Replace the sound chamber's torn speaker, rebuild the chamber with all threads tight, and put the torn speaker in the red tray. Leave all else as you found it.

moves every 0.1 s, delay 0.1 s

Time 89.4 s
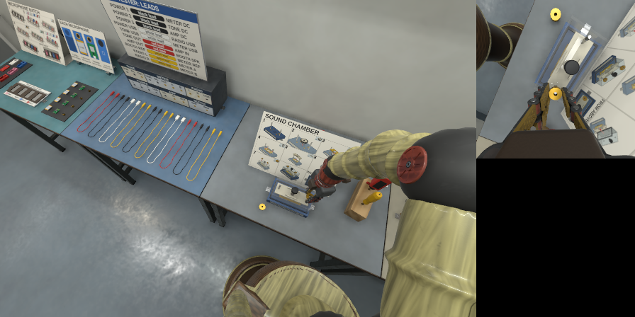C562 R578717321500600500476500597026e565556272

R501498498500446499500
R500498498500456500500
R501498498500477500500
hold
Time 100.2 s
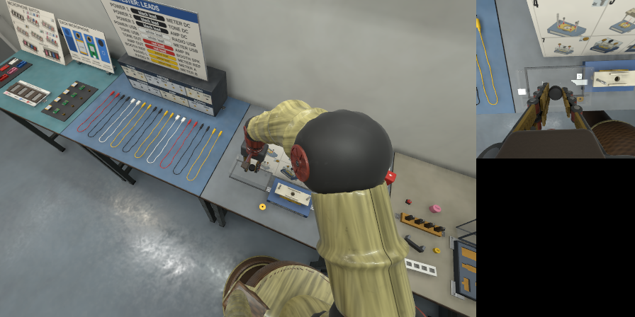C562 R516707348500600500592500460028e533558281

R496533501
R498530499
R499521498
R500511498
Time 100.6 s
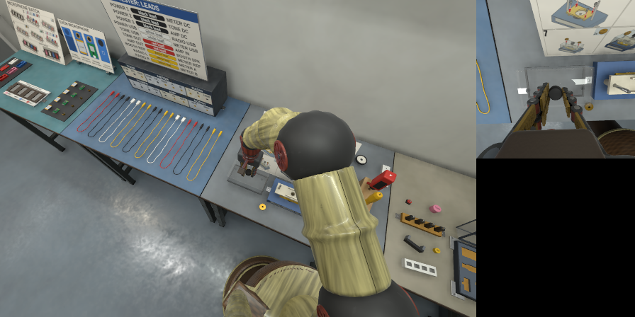C562 R514722349500600500592500460028e530568288

R501503498
hold
hold
R500499499500500500540
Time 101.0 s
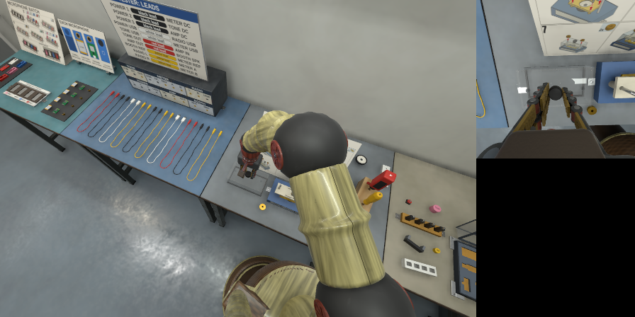C562 R514726349500600500592500460028e530570290

hold
hold
hold
hold
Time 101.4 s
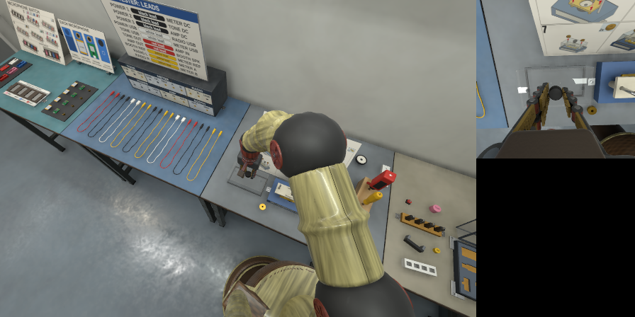C562 R514726350500600500592500460032e529570290

hold
hold
hold
hold
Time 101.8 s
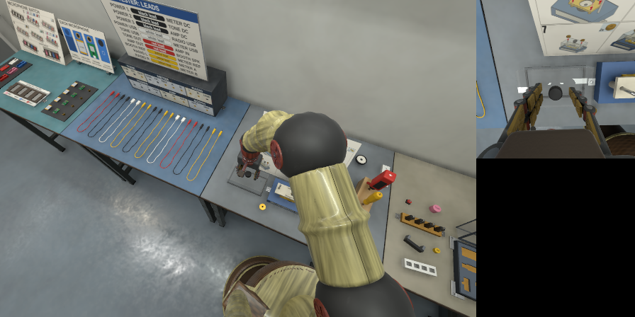C562 R514726350500600500592500460065e529570290

hold
R500497498
R500492498
R501486499
R501480499500497500500
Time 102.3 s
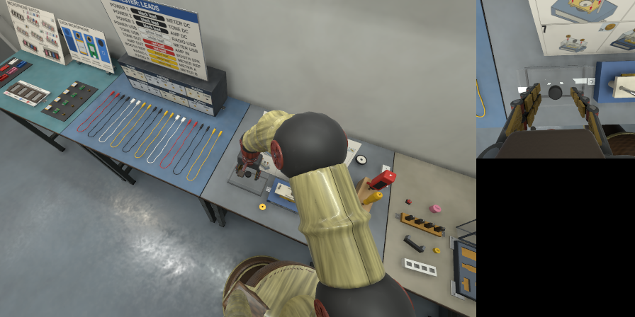C562 R514725349500600500592500460068e530569290

R502477498500495500500
R507478496500492500500
R512482494500489500500
R518489490500485500500
